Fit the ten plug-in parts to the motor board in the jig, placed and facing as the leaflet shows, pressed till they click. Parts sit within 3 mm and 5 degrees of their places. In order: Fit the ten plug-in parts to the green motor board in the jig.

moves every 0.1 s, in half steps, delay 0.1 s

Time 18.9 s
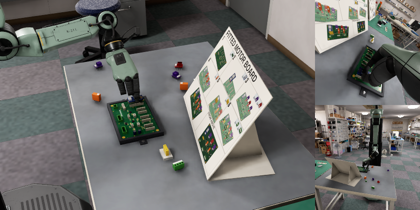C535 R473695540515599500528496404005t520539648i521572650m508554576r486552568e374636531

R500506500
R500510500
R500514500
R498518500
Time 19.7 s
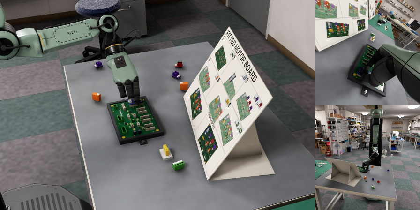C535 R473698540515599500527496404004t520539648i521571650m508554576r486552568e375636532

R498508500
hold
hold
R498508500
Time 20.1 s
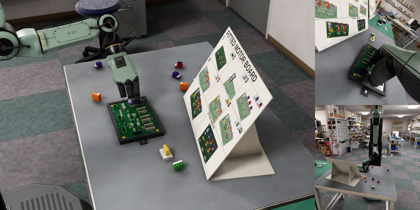C535 R473697540514599500527496404004t521539648i521572650m508554576r486552568e375636532

hold
Rt500505499i501495499
R498504500t500502500i500498500
R498502500t500499500i500501500
hold
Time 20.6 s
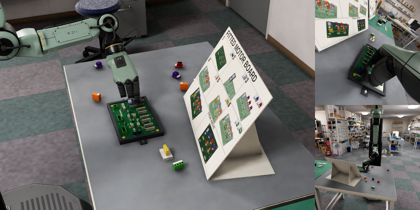C535 R473697540514599500527496404005t520539648i521572650m508554576r486552568e375636532

R500496500t500499500i500501500
R500472502500496500500t500499500i500501500
R505450507500490500500t500497500i499503500
R517452519500472502500t500496500i499505500m500499503r500498503
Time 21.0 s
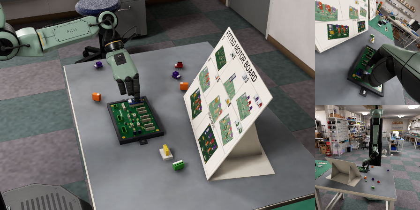C535 R473693540514599501529496404007t520537648i521574650m508554576r486552568e374636532

R531466534499454504500t499497500i499505500m500500505r501497507
R539484541499440504500t499498500m500499509r501497508
R543498544499434504500r500499507
R543506546499434504500m499501505r500499505
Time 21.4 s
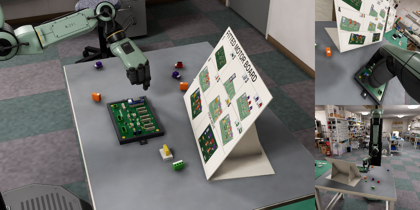C535 R480687548510599504562497422013t520534648i520579650m508553583r487549575e374636531

R542506548498434502500m499500503
R542506548498434502500m500500503r500500502
R542506548498434502500t500499501
R543506546500436500500m500500502
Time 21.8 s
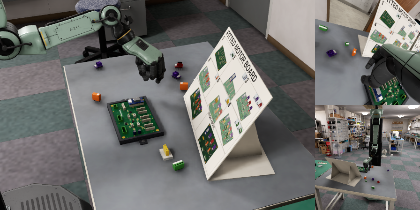C535 R489689558504600505592499461013t520533648i520579650m508553587r487548579e376636532

R541506546500436500500m500500502
R541506546498438500500
R539506543498440500500
R539506543498440500500
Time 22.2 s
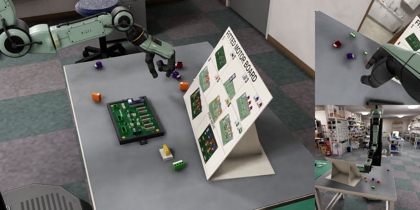C535 R498690568500600504600499508014t519532649i520579650m508553589r486549580e384635534

R539506543498440500500
R537504543498442498500
R535504541498444498500
R529504533498454500500
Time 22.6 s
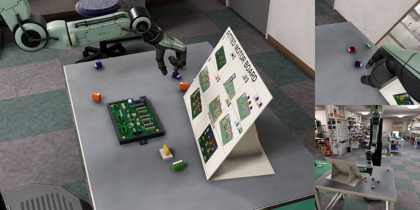C535 R506691577500600501586500551014t519532649i520579650m508553589r486549580e397632536

R522502524500466500500
R512502514500480500500
R505500505500492500500
R500500502
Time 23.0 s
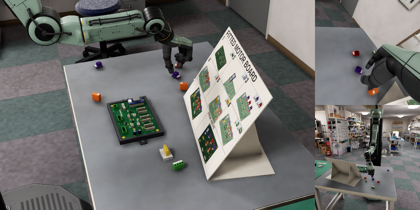C535 R510692582500600499573501569014t519532649i520579650m508553589r486549580e408628538

hold
hold
R502510514t500502500
R503518527502500498500t500506499i500496499m500500499r500500498
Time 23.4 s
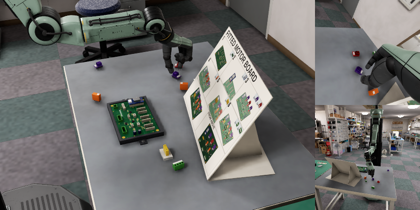C535 R510692582500600500573500569014t519533649i520579650m508553589r486549580e408627538

R504524525t500502500i500499500m499500500r500499500
R503528515t500503499i500498500r500499500
R501528506t500498500i500500501m500500501r500500501
R500524502
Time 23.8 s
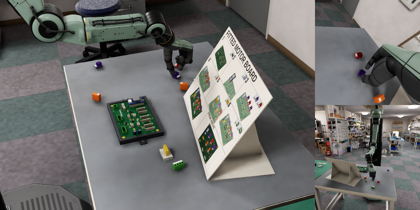C535 R511698587500600500573500569009t520537648i521578650m507552589r486548579e410626540

R498514500
hold
hold
hold
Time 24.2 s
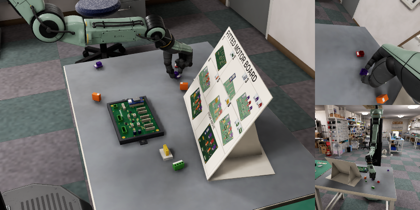C535 R511700587500600500573499569011t519535649i521578651m508552590r486548580e411626540

R500502500t500502500i500497500
R502504500t500505500i501494500
R502504500i501493500
R500502500t500504500i501493500
Rt500501500
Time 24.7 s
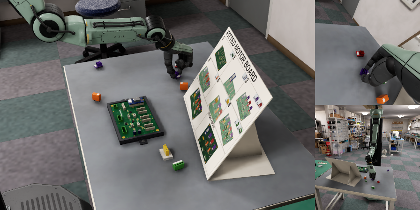C535 R511701587500600500573499569005t520538649i521573651m508553590r486548580e411626540

Rt500503499i500495498m500500499r500500499
Rt501506498i501493497m500500496r500500497
Rt501507498r500500496
R500498500t501510498i502491498m500500496
